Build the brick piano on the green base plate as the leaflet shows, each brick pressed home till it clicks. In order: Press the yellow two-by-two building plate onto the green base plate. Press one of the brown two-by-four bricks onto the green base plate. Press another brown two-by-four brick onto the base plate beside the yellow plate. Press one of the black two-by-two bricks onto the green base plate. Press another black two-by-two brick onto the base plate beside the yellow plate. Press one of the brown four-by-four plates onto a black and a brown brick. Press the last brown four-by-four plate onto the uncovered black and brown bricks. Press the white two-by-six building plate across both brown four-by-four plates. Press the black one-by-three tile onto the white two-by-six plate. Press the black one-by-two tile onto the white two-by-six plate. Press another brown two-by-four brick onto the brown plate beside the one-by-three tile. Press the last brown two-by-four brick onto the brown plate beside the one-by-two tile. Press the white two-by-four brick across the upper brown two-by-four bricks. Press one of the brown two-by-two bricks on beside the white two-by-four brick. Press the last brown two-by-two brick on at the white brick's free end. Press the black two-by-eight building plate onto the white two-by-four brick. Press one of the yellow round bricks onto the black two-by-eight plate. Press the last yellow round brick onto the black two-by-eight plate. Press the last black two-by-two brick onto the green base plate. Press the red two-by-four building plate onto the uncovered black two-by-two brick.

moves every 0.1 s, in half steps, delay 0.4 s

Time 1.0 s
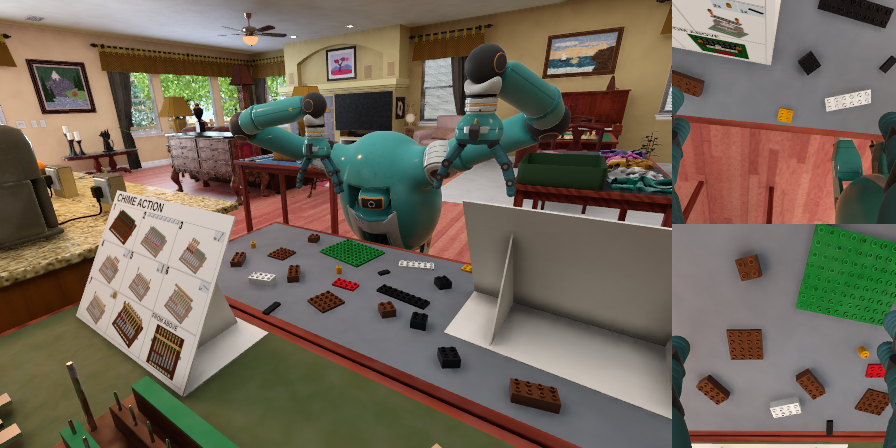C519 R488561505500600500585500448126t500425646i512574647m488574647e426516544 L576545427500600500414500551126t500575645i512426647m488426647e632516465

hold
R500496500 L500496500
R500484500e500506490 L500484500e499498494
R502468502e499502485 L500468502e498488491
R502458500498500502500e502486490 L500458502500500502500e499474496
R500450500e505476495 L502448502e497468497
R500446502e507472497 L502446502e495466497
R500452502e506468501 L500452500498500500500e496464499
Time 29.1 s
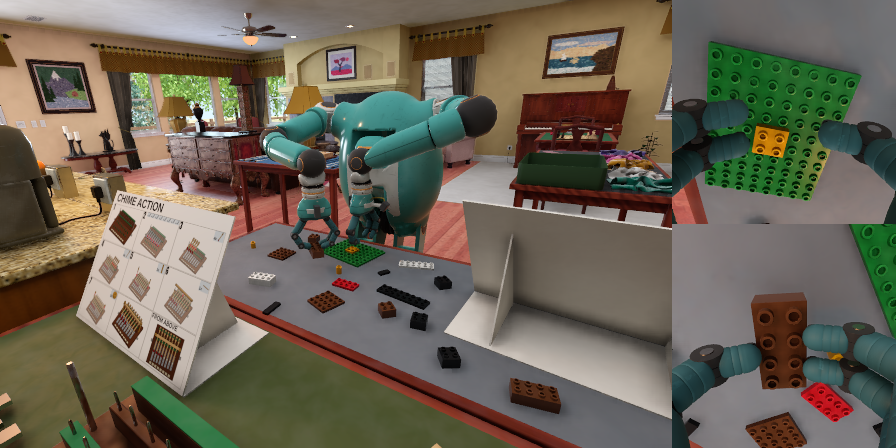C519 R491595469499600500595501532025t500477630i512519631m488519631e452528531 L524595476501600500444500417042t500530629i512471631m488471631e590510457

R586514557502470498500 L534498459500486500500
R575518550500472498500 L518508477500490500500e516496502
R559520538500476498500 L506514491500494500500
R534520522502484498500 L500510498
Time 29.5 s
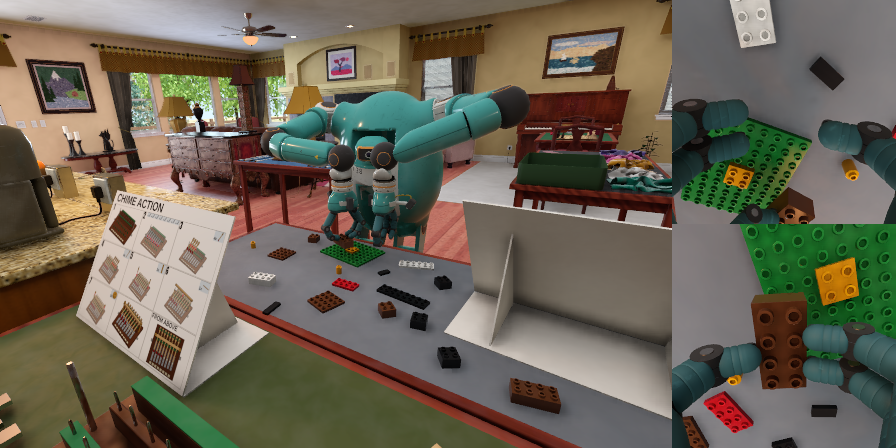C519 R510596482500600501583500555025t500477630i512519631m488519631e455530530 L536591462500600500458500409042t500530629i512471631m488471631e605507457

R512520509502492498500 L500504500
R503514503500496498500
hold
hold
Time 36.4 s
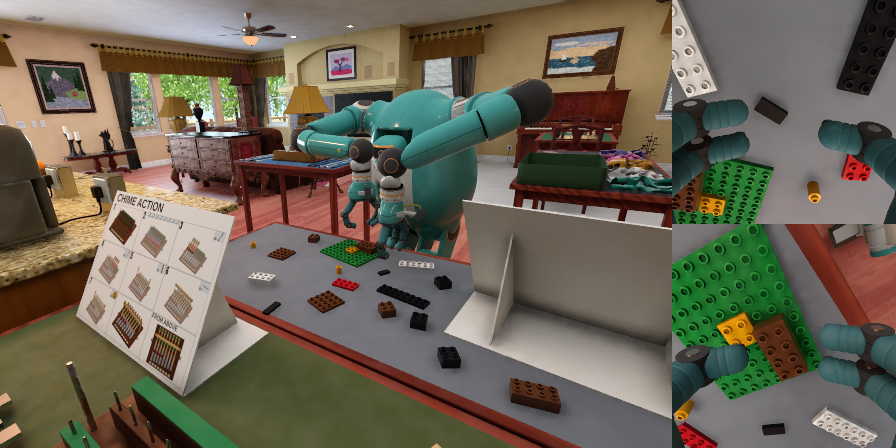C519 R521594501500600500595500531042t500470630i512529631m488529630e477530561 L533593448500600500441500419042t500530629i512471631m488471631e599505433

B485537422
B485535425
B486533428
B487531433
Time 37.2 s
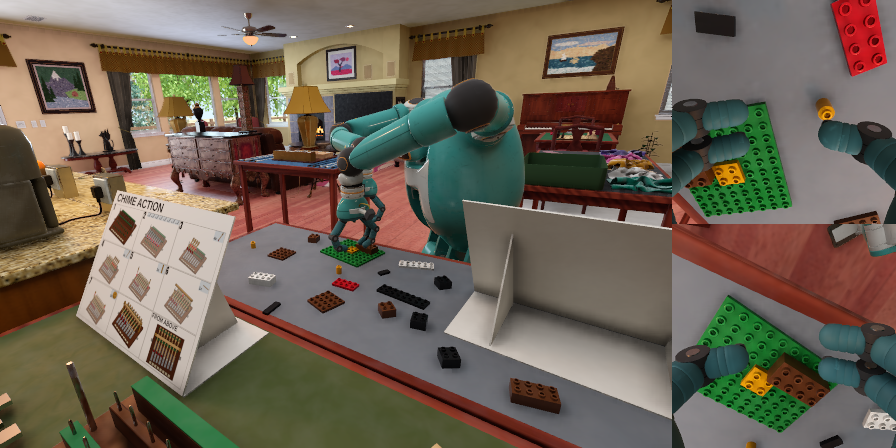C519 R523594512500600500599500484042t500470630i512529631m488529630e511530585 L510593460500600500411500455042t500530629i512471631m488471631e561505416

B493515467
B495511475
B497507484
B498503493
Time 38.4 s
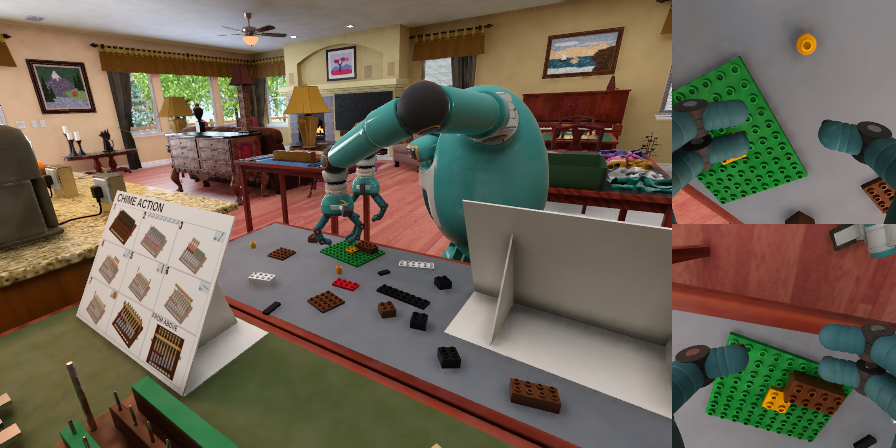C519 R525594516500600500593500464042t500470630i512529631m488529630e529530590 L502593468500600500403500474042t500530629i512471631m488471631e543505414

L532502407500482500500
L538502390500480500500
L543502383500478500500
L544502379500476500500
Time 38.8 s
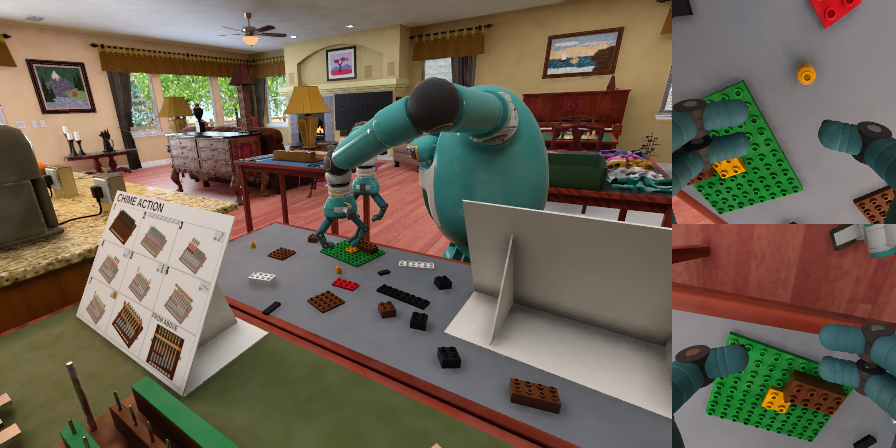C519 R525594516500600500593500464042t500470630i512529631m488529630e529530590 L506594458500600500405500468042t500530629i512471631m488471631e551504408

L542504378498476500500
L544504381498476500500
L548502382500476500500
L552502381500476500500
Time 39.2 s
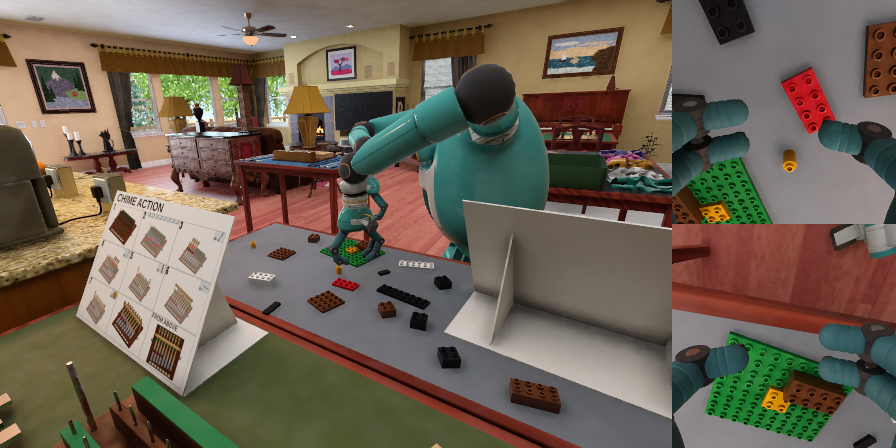C519 R525594516500600500593500464042t500470630i512529631m488529630e529530590 L515594433500600501412500452042t500530629i512471631m488471631e570499398

L555504383500476500500
L560504389498478500500
L569502395498478500500
L577502399500476500500e551484501
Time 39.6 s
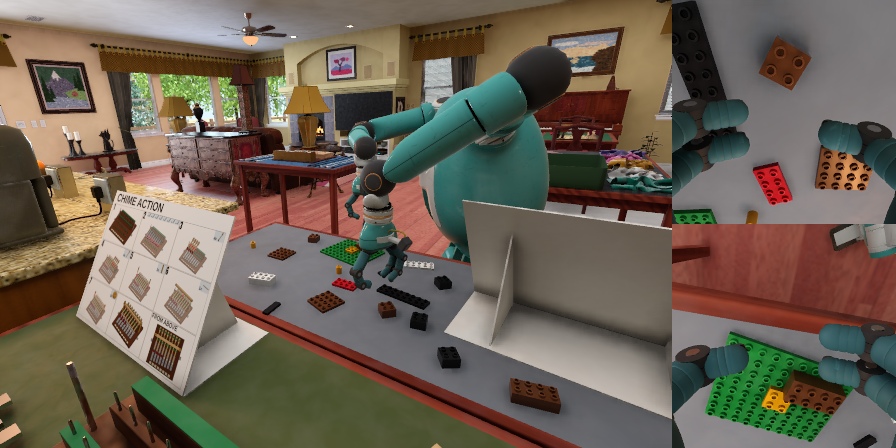C519 R525594516500600500593500464042t500470630i512529631m488529630e529530590 L526595406500600500423500437042t500530629i512471631m488471631e586494394

L580502401500476500500e549486503
L584502404500478500500e540488503
L587504405498478500500e532490503
L587504405498476500500e524494503
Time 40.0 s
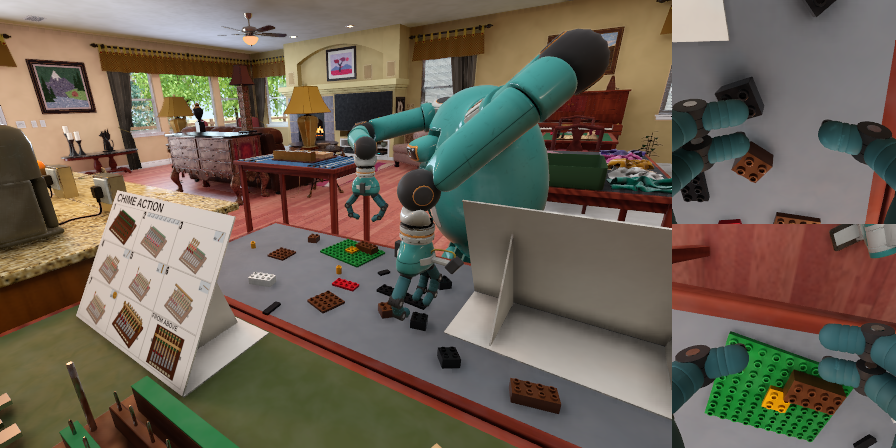C519 R525594516500600500593500464042t500470630i512529631m488529630e529530590 L542595383500600500435500424042t500530629i512471631m488471631e598490394

L584504411498476500500e514502501
L576504417498480500500e507508497
L558514435500484500500e491512496
L539524456500488500500e473514494
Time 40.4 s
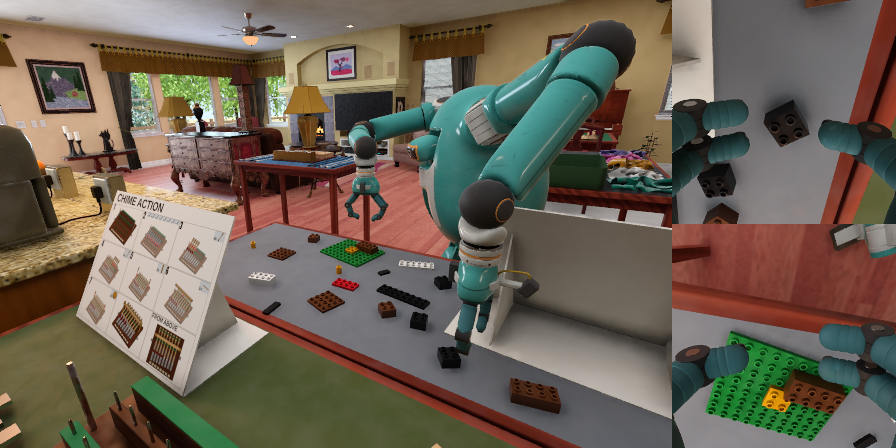C519 R525594516500600500593500464042t500470630i512529631m488529630e529530590 L562596362500600500450500414042t500530629i512471631m488471631e605488395

L522528476498492500500e468512495
L508526494498494500500
L500516500
hold
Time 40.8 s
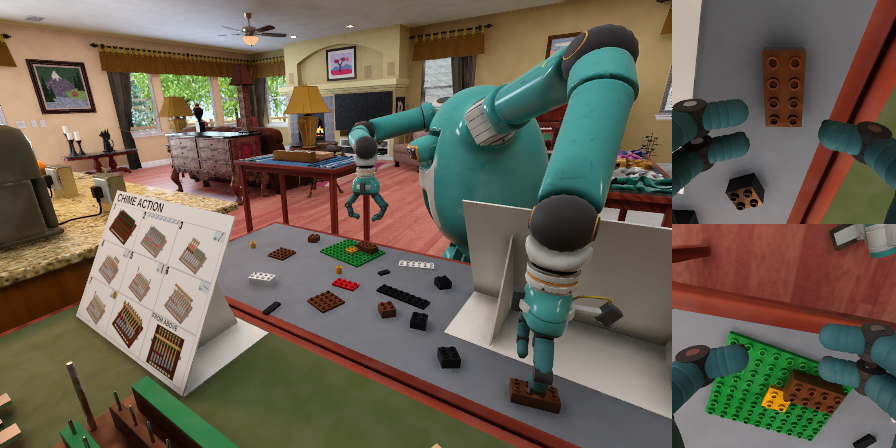C519 R526594516500600500593500464042t500470630i512529631m488529630e529530590 L575599348500600500461500408042t500530629i512471631m488471631e603490394

hold
L499500506
L498502510502498498500
L497506514
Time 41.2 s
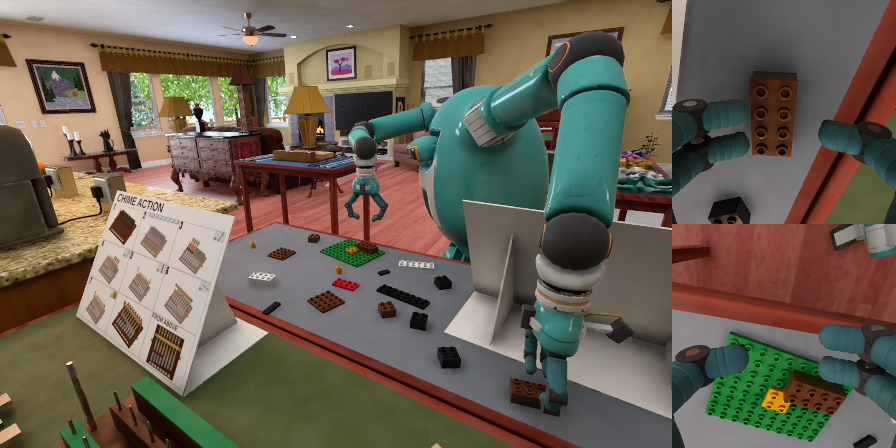C519 R525594516500600500593500464042t500470630i512529631m488529630e529530590 L576603347500600500464499407042t500530629i512471631m488471631e600492394

L497510514500498500500
L498516508
L500522502
L500520500
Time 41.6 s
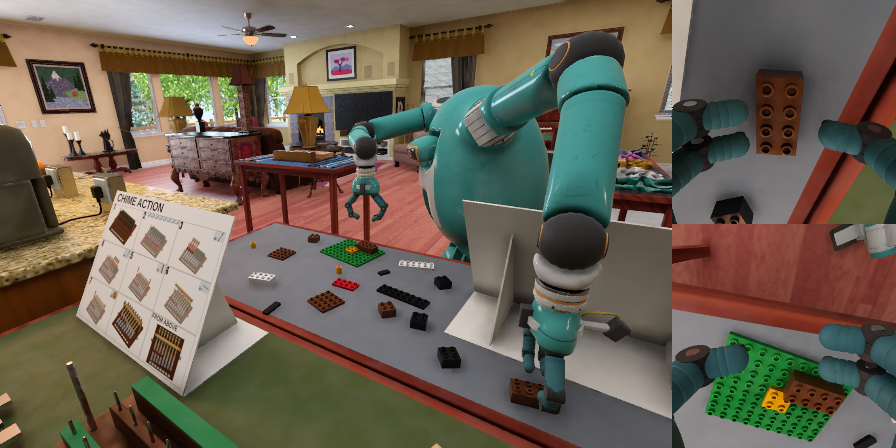C519 R525594516500600500593500464042t500470630i512529631m488529630e529530590 L576603349500600501464501407042t500530629i512471631m488471631e600491394

L500514500
hold
L502502500
Lt500493500i500505500m500504500
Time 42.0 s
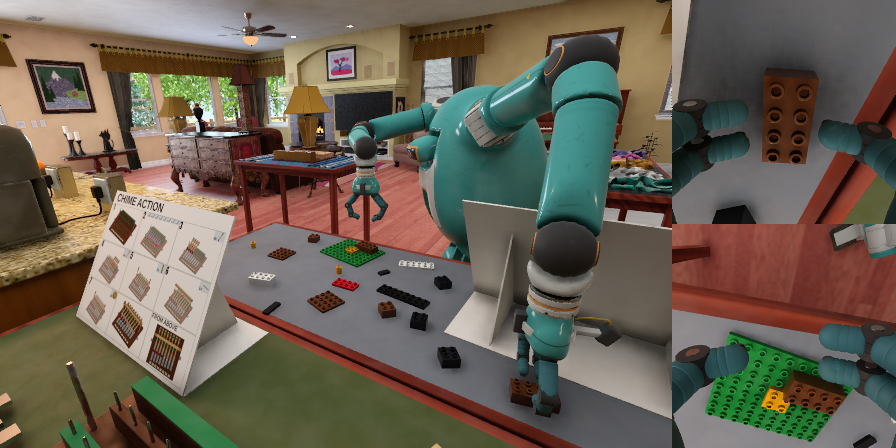C519 R525594516500600500593500464042t500470630i512529631m488529630e529530590 L576607350500600500465500406042t500530629i512471631m488471631e598493393

Lm500505500
Lt500494500i500506500m500505500
Lt500498500i500506500m500505500
Li500506500m500505500
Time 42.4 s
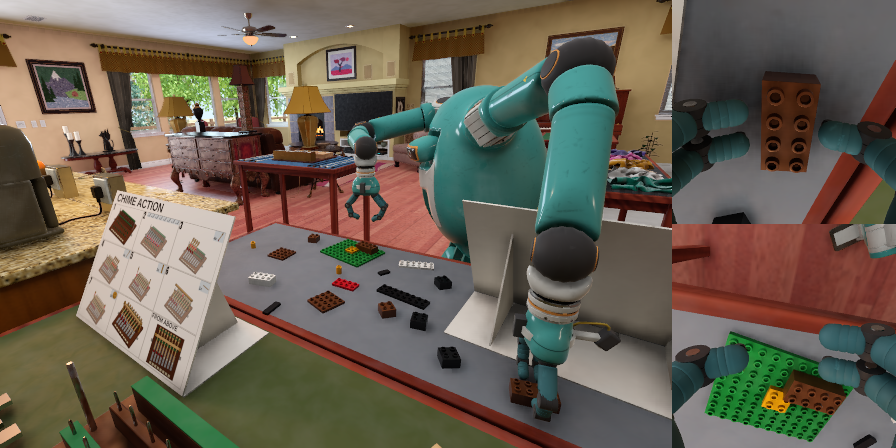C519 R525594516500600500593500464042t500470630i512529631m488529630e529530590 L576608350500600500465500406040t500528630i512472631m488472631e597494393

Lt500504500i500500499m500502500
Lt500499498i500502498m500502499
Lt500494496i500505497m500504497
Lt500490495i500508496m500506496
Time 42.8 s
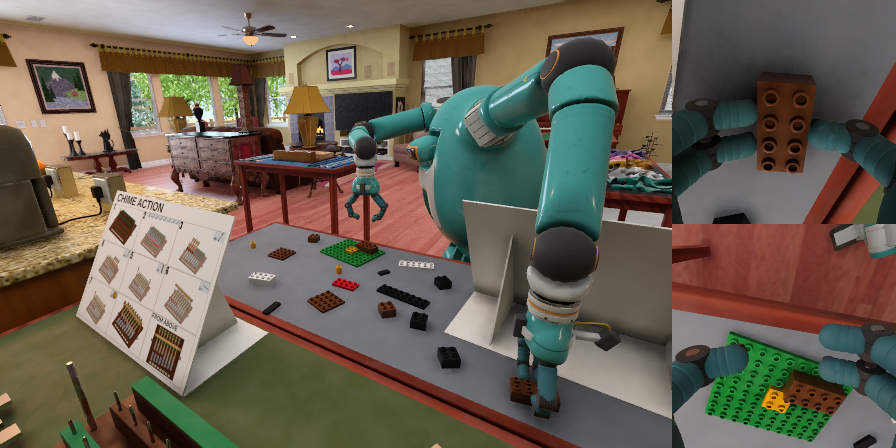C519 R525594516500600500593500464042t500470630i512529631m488529630e529530590 L576608350500600500465500406029t500524630i512478631m488477631e597494393

Lm500506497
Lt500491497i500509497m500507498
hold
Lt500491497
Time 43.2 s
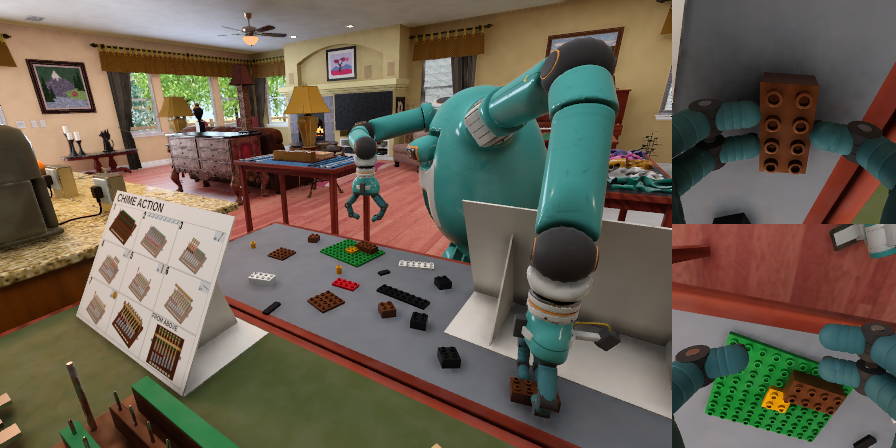C519 R525594516500600500593500464042t500470630i512529631m488529630e529530590 L576608350500600500465500406027t500523628i512479630m488479629e597494393

R500500502
R502498511
R502498525 L500498502
R503496548500502500500 L500496502
R504492571 L500496500
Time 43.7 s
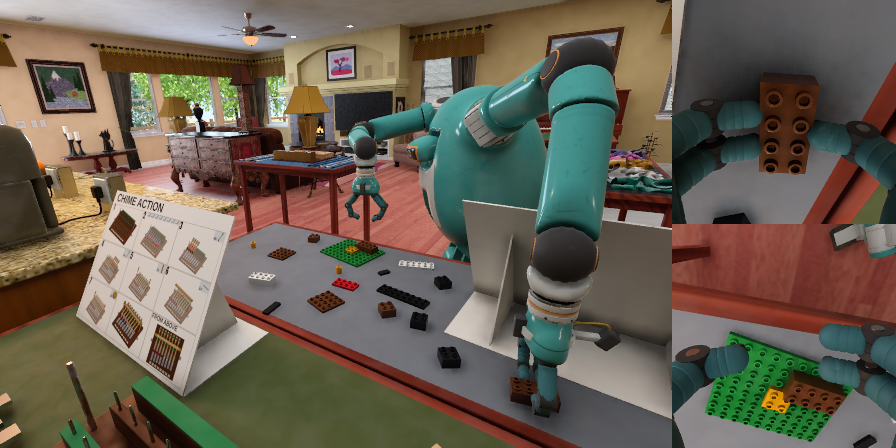C519 R525594516500600500593500464042t500470630i512529631m488529630e529530590 L576608350500600500465500406026t500523629i512480630m488479630e597494393

R507490588500502500500 L500494500
R507490596500504500500 L500492500
R507496586 L498486502
R506502565 L491480504500502500500e503488503
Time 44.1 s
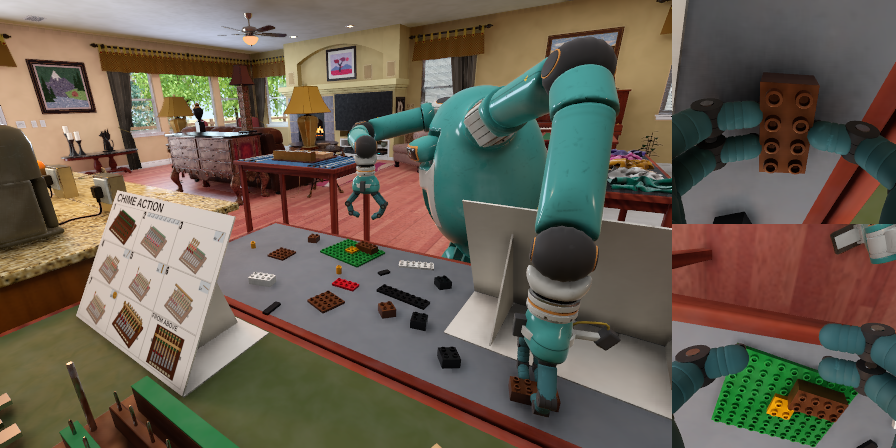C519 R526593524500600500593500464042t500470630i512529631m488529630e530529601 L576608350500600500465500406026t500523629i512480630m488479630e597493393

R504512538 L470480514500504500500
R501516515502502500500 L449484527502504498500
R499512504 L433486540502506500500
L432488554500508500500
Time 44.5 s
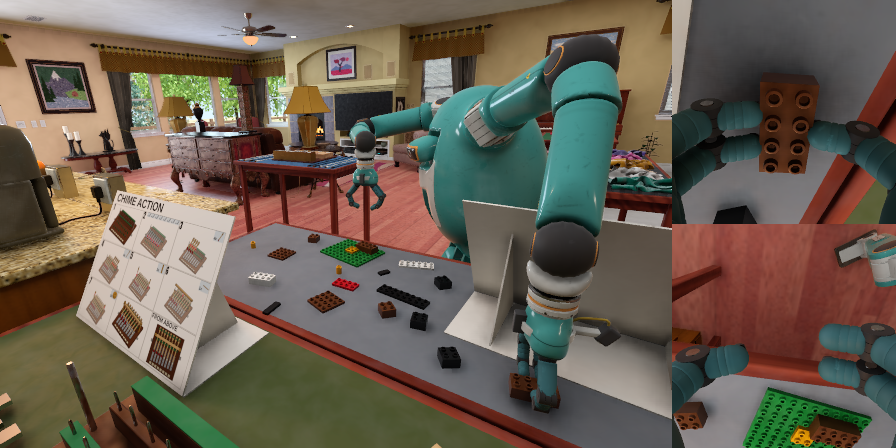C519 R527591543500600499592500462042t500470630i512529631m488529630e534528619 L575605350500600500465500406026t500523629i512480630m488479630e599491394

L436486574500508500500
L442486591500508500500
L449486607500508500500
L453484616502508500500
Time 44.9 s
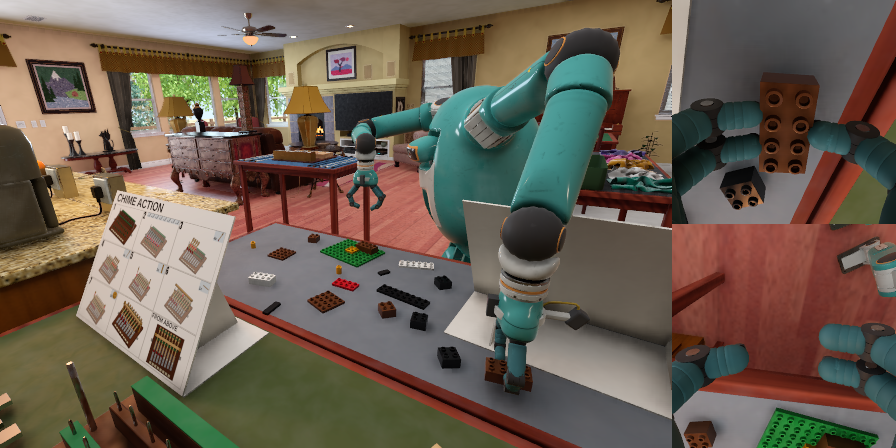C519 R528594546500600500592500461042t500470630i512529631m488529630e535529620 L564602357500600501461501408026t500523629i512480630m488479630e598490394

L456484619502510500500
L456484621500510500500
L455484623500510500500
L458484622502508500500
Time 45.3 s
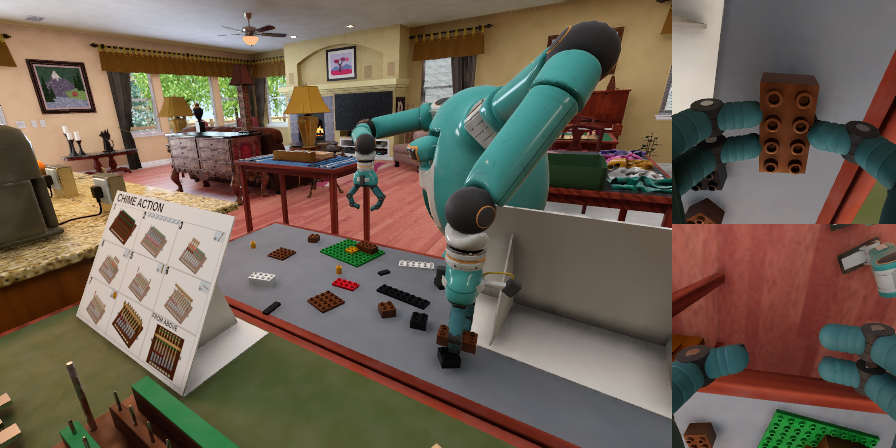C519 R528594546500600500592500461042t500470630i512529631m488529630e535529620 L551598378500600500455500411026t500523629i512480630m488479630e599487395

L460486622502508500500
L460488622502510500500
L460490622500510498500
L461492624500510498500e417544506
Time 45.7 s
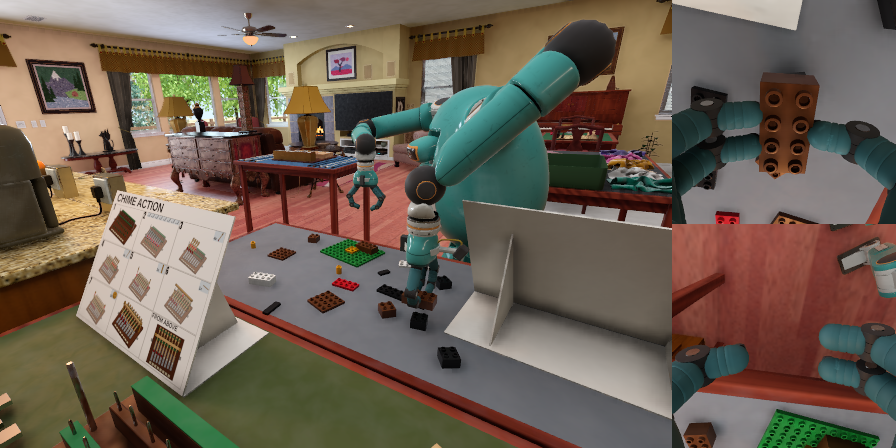C519 R528594546500600500592500461042t500470630i512529631m488529630e535529620 L540595404500600500448500415026t500523629i512480630m488479630e595489395

L465496625502510500500
L466498623502510500500
L471504625500510498500
L471502627500510500500
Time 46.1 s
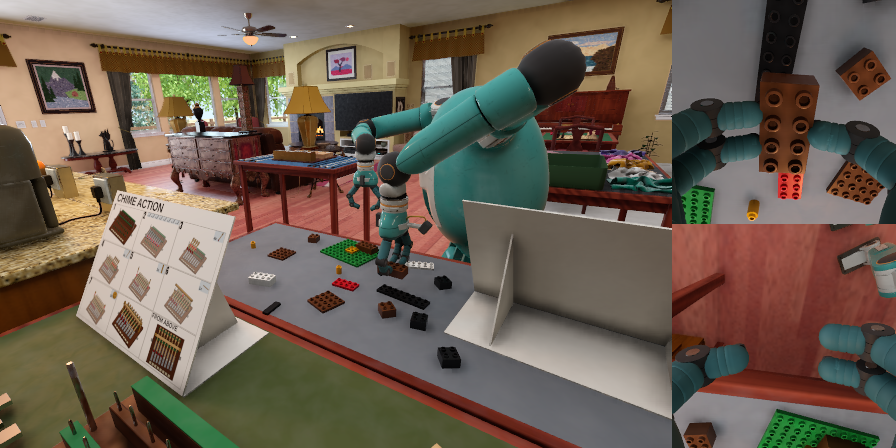C519 R528594546500600500592500461042t500470630i512529631m488529630e535529620 L531592432500600500442500419026t500523629i512480630m488479630e580498395

L471504627500510500500e393544566
L473506625500510500500e396540579
L476508622500508500500e407540585
L476506615502508502500e423534587
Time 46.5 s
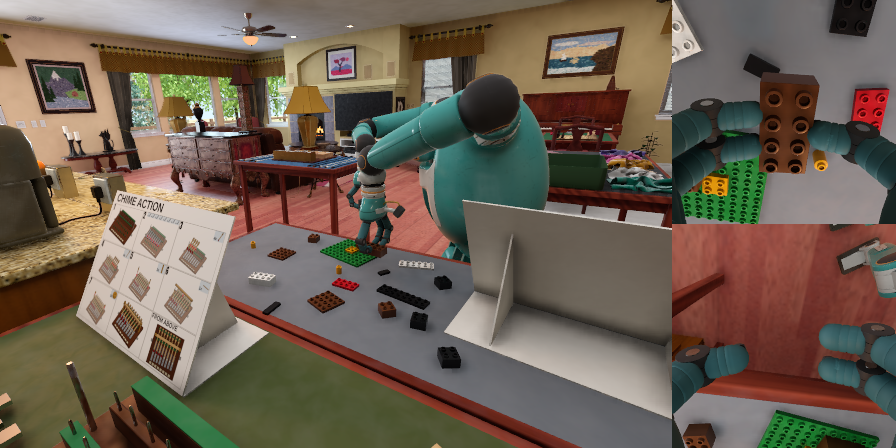C519 R528594546500600500592500461042t500470630i512529631m488529630e535529620 L523592459500600500436500424026t500523629i512480630m488479630e557509403

L480510596502508500500e441528579
L488514571502506500500
L493518539
R500500498 L496520516500502500500
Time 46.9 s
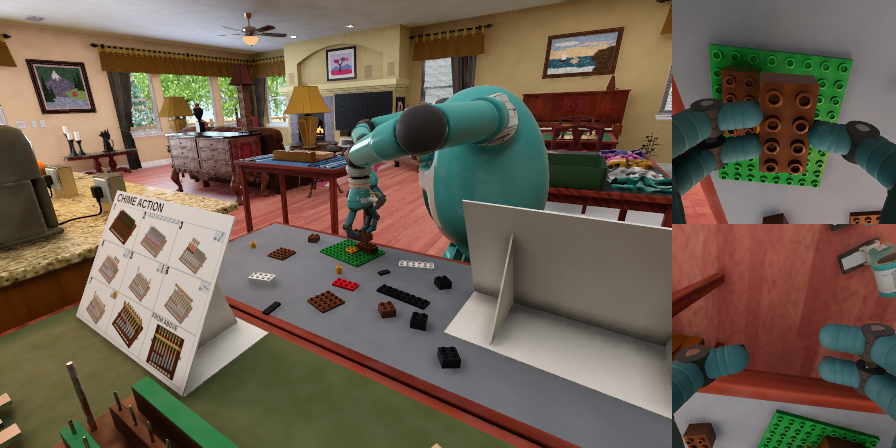C519 R528594546500600500592500461042t500470630i512529631m488529630e535529620 L516594487500600500431500428026t500523629i512480630m488479630e536517421

L499514504500502500500
hold
hold
hold
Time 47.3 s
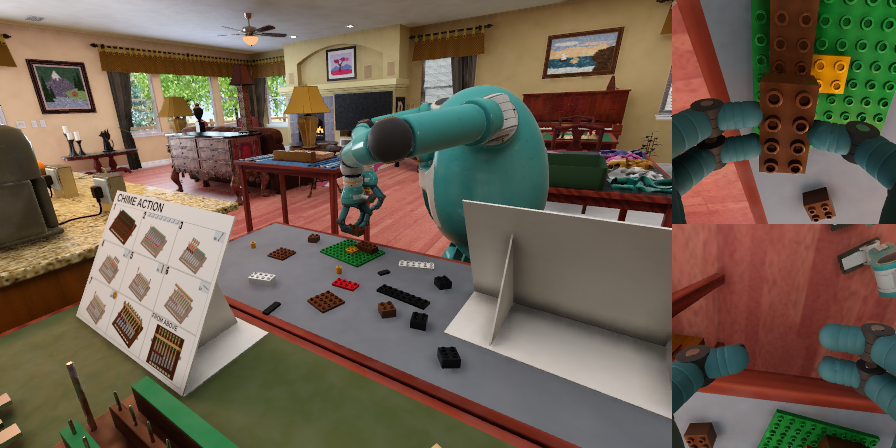C519 R528594547500600500592500461042t500470630i512529631m488529630e535529620 L513597500500600500428500431026t500523629i512480630m488479630e530522430

L500502502
L497502503500498502500
L495506503497496503500
L495508503
L495510503500498502500
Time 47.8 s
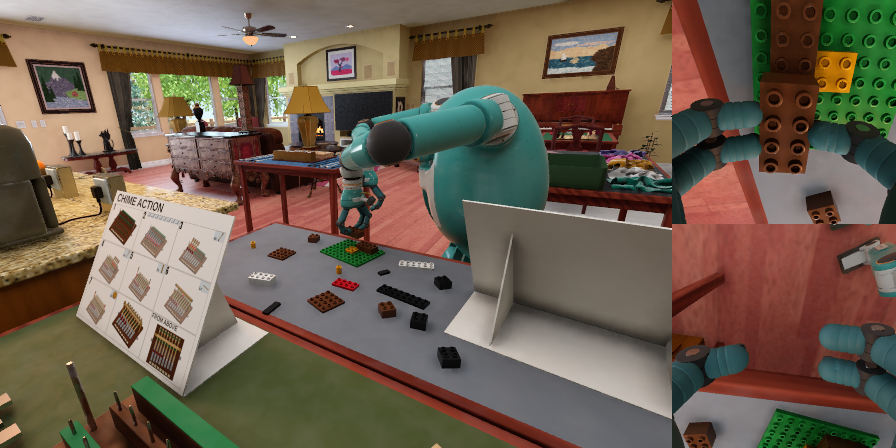C519 R528594546500600500592500461042t500470630i512529631m488529630e535529620 L513598500500600500427500431026t500523629i512480630m488479630e530522430

L497510503500498502500
L497510503
L498510502500500502500
L500510500
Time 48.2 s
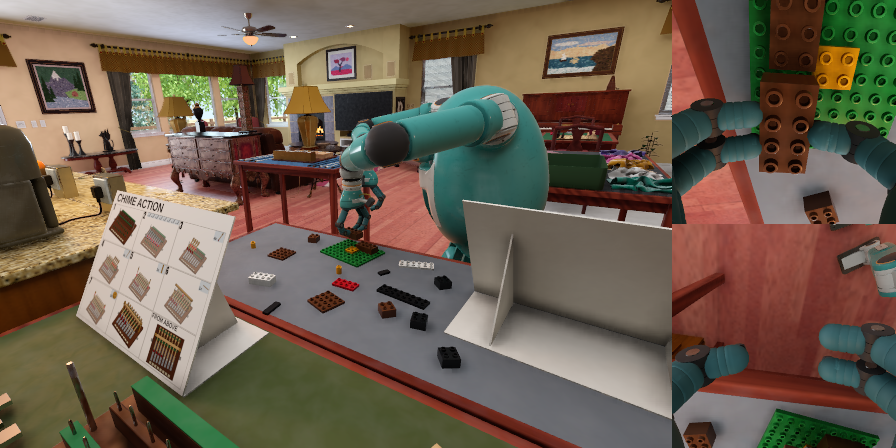C519 R528594546500600500592500461042t500470630i512529631m488529630e535529620 L512600501498600499429498430026t500523629i512480630m488479630e530523432

L500510500
L500512500
L500512498
L500510498
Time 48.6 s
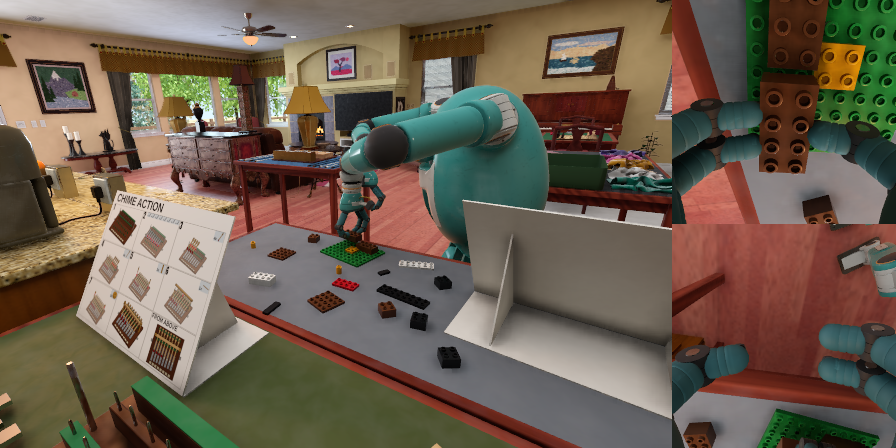C519 R528594546500600500592500461042t500470630i512529631m488529630e535529620 L512602501497600499429497429026t500523629i512480630m488479630e529525432

L498510498
L498510498
L500508498
L502508498
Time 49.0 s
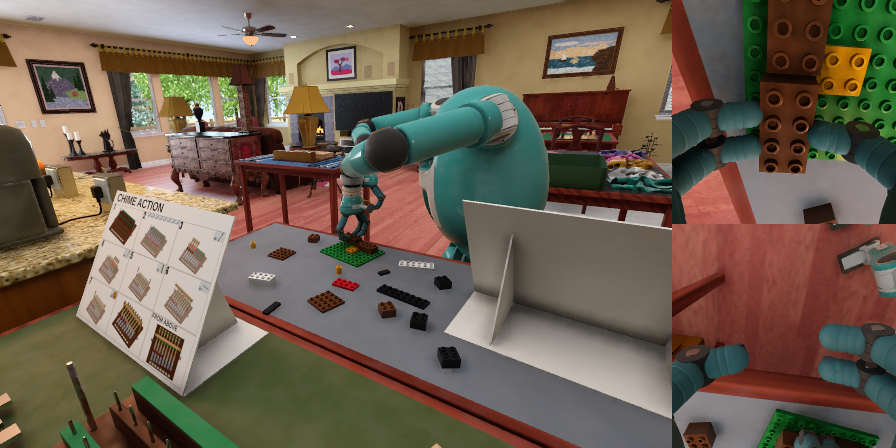C519 R528594546500600500592500461042t500470630i512529631m488529630e535529620 L512605501497600499429497429026t500523629i512480630m488479630e530526433

L500506500i500509496
hold
hold
L500510500500500498500t500489496i500511495m500508497
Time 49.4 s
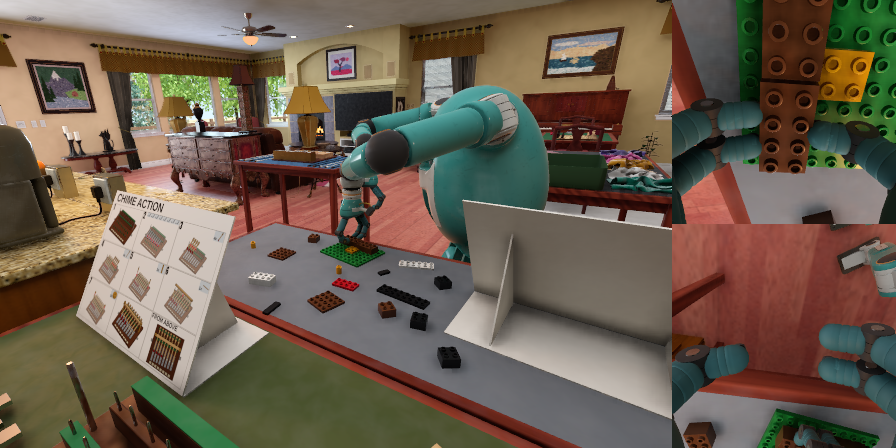C519 R528594546500600500592500461042t500470630i512529631m488529630e535529620 L512606501497600499429497429026t500523629i512480630m488479630e530527432

L500518500503500497500t500485493i500514493m500512495
L500522498t500484493i500515493
L500526498503498497500t500484492i500514495m500513495
L500528498
L500524498501500496500
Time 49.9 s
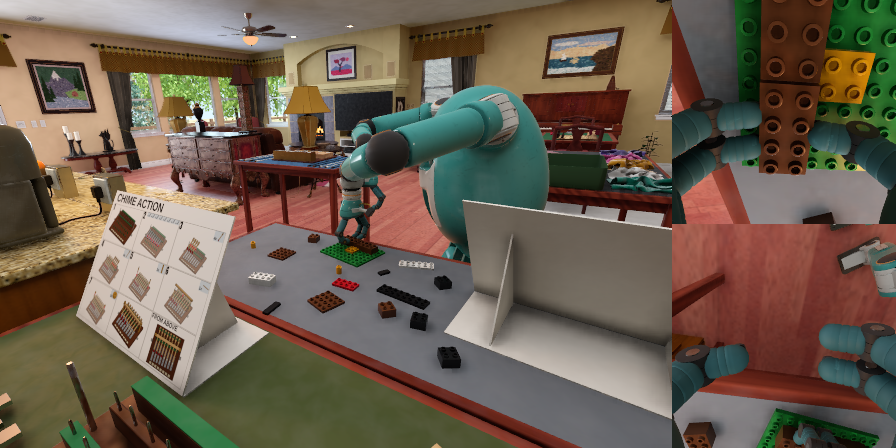C519 R528594546500600500592500461042t500470630i512529631m488529630e535529620 L512607501498600500429498429026t500523628i512480629m488480629e530528432

L500524498
hold
hold
hold
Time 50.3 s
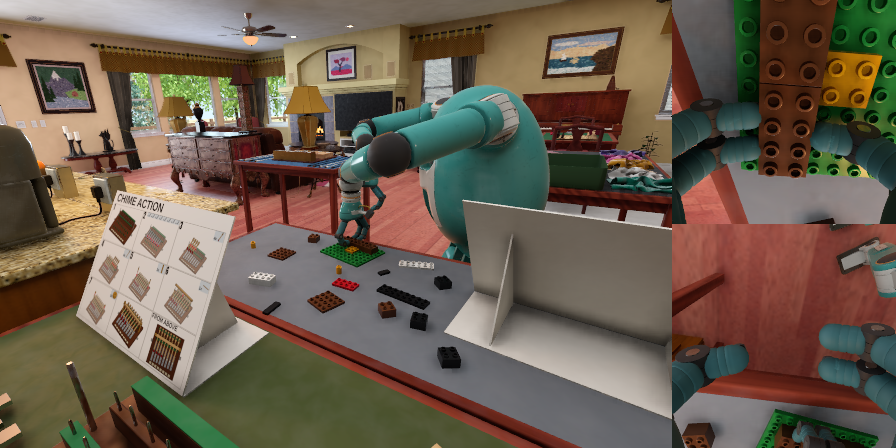C519 R528594546500600500592500461042t500470630i512529631m488529630e535529620 L512608501499600501429500430026t500523627i512480628m488480628e531529432

L500514498498498500500
L502506498495498503500t500487495i500511497m500510497
L502502498t500496498i500504499m500504499
L500498498496500501500t500501499i500499500m500499500
Lt500502499i500498500m500498500
L500500500t500503500i500497500m500497500
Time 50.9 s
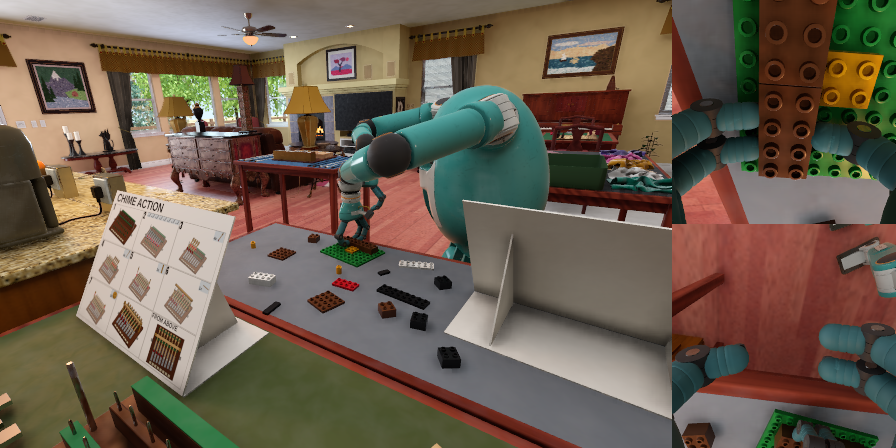C519 R528594546500600500592500461042t500470630i512529631m488529630e535529620 L512608501499600500429499429026t500523628i512480629m488480628e530529432

hold
Lt500501500
Li500497500m500498500
Lt500500501i500497501m500497501
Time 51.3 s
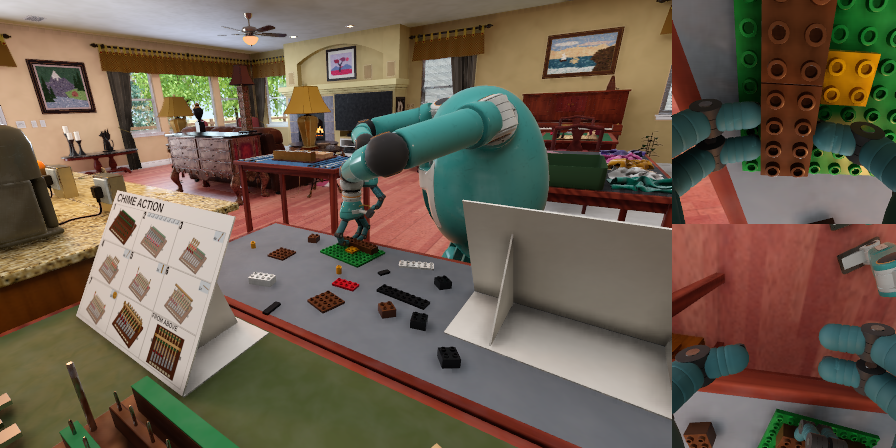C519 R528594546500600500592500461042t500470630i512529631m488529630e535529620 L512608501497600498429497430030t500526628i512479629m488479629e530528433

L500500500
L500490500i500498501m500498501
L500478500t500502501i500496501m500496501
L501464496500496500500
L503456488500492500500e506466485
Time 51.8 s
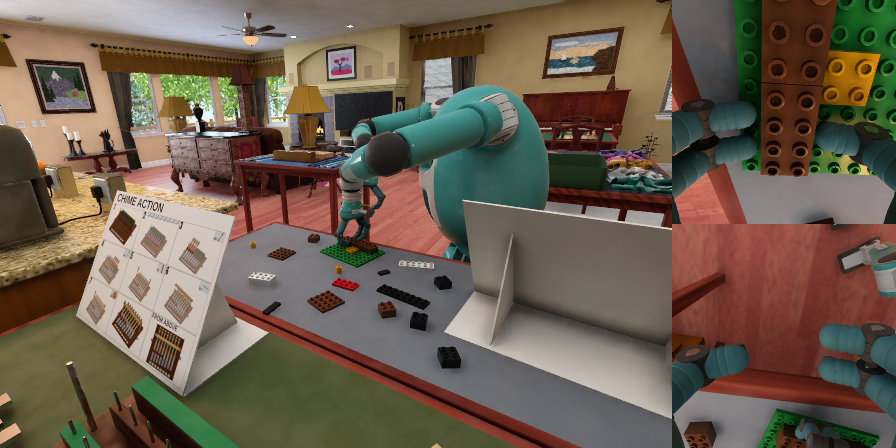C519 R528594546500600500592500461042t500470630i512529631m488529630e535529620 L512608501497600498429497429036t500528628i512475630m488475629e530528433

L510462467500490500500t500501500
L518474440500488500500
L524490413502484498500
L528496394502482498500
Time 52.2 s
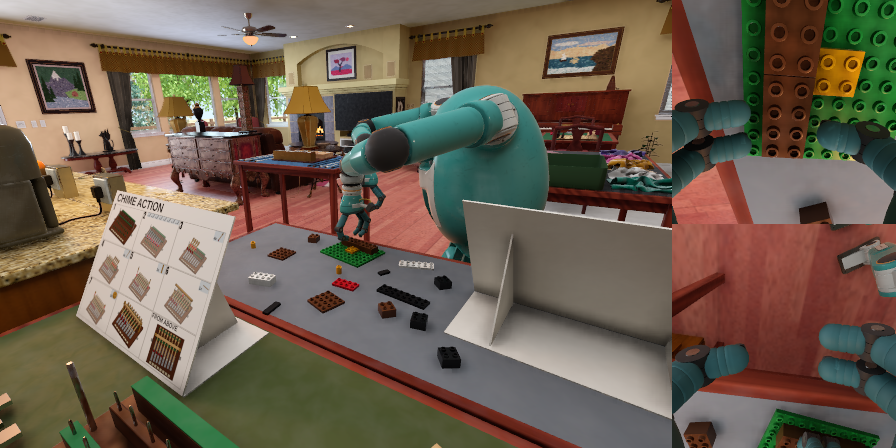C519 R528594546500600500592500461042t500470630i512529631m488529630e535529620 L512600500497600498431497427041t500529629i512472630m488472630e530523431

L533500384500480498500
L534500380500480500500e590458420
L534502379500480500500e596450430
L532502378500478498500
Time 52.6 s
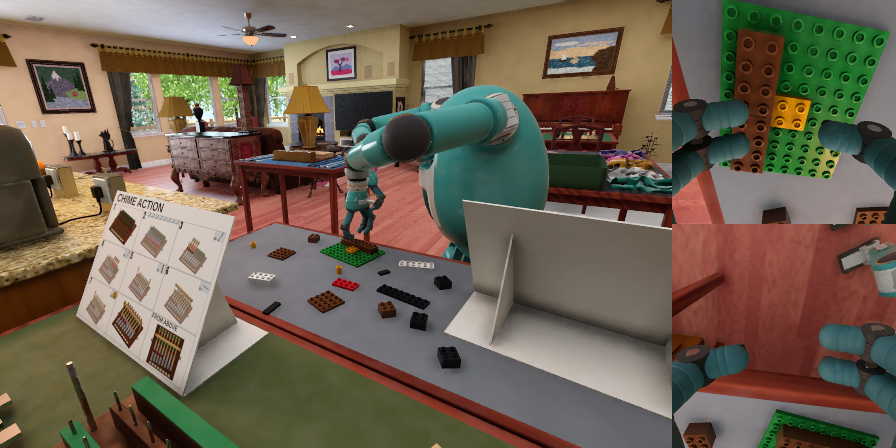C519 R528594546500600500592500461042t500470630i512529631m488529630e535529620 L517597482498600499440498420041t500530629i512471630m488471630e542518415

L532500378500478498500
L534500380500478500500
L534502380500478500500
L532502380500480498500
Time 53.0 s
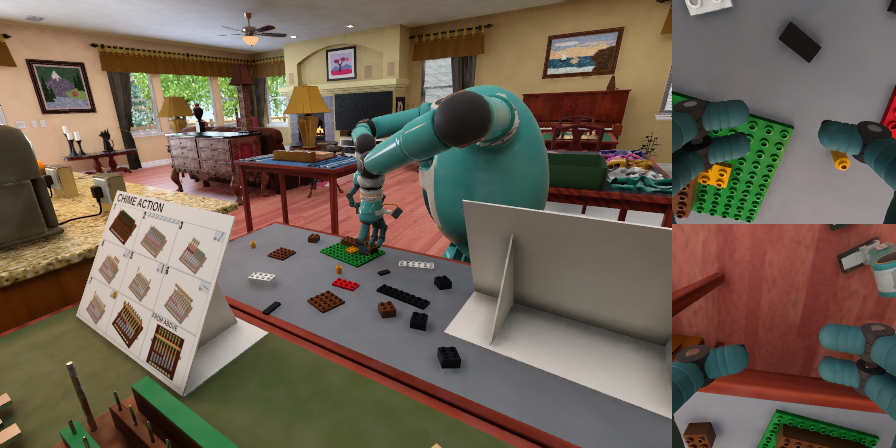C519 R528594546500600500592500461042t500470630i512529631m488529630e535529620 L525597455498600499454498411041t500530629i512471630m488471630e563508399

L530500380500480498500
L532500378500478500500
L534500379500478500500
L534500379500480500500
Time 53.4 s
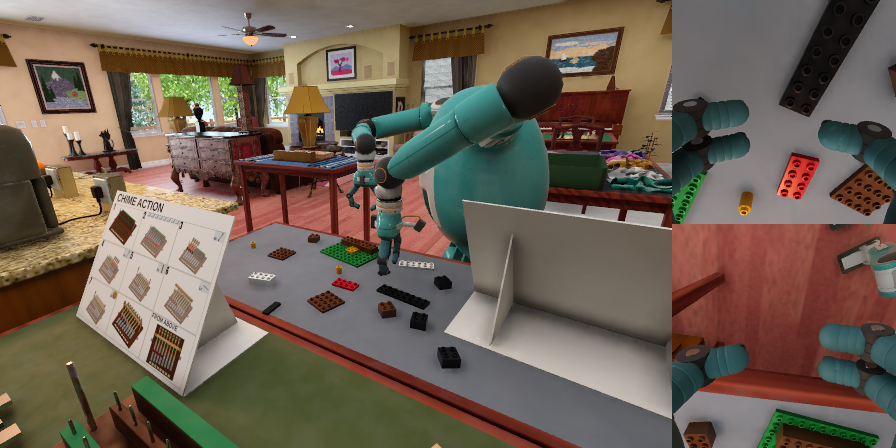C519 R528594546500600500592500461042t500470630i512529631m488529630e535529620 L533597429499600500469499405041t500530629i512471630m488471630e584496394

L532502380498480500500
L532502380498480498500
L530502386500480498500e515500499
L528504398500482500500
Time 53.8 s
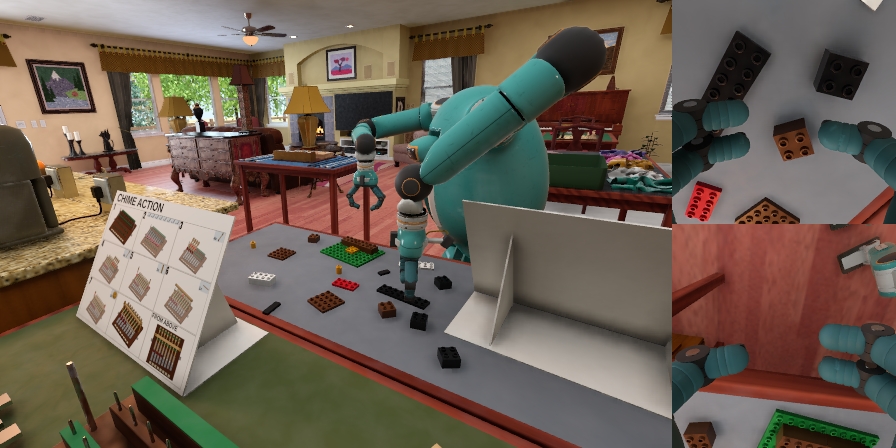C519 R528594546500600500592500461042t500470630i512529631m488529630e535529620 L541597402499600500485500401042t500530629i512471630m488471630e596488395

L520514422500486500500
L516524446498490500500
L508528473498492500500
L502524492
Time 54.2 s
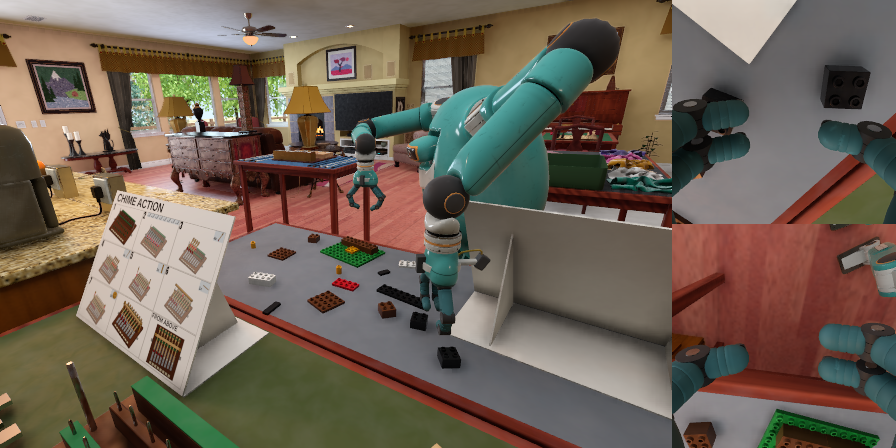C519 R528594546500600500592500461042t500470630i512529631m488529630e535529620 L548597377500600501500501400042t500530629i512471630m488471630e599487395

L500514500500498500500
hold
hold
L500500500
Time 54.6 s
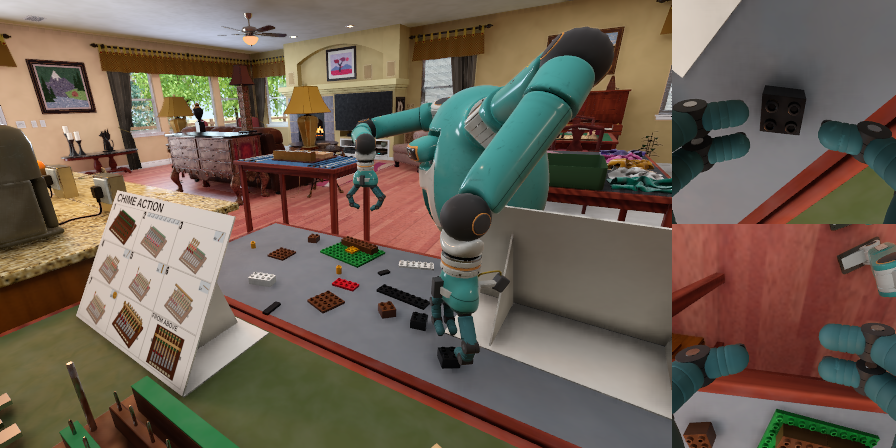C519 R528594546500600500592500461042t500470630i512529631m488529630e535529620 L551602369500600500506500400042t500530629i512471630m488471630e596491394

hold
L498500502500502500500
L495502503500506500500
L495508505500508500500
L495516505500510500500
L498524502
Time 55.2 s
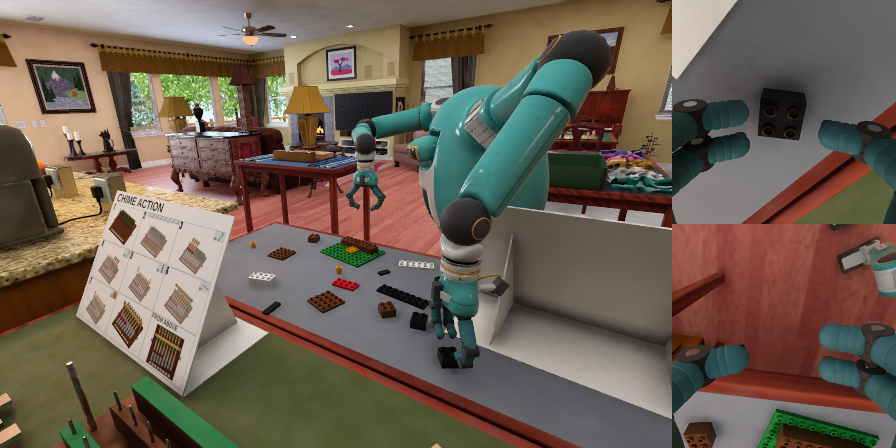C519 R528594546500600500592500461042t500470630i512529631m488529630e535529620 L551603370500600500506500400042t500530629i512471630m488471630e595491394

L500528500
L502522500
L500514500
hold
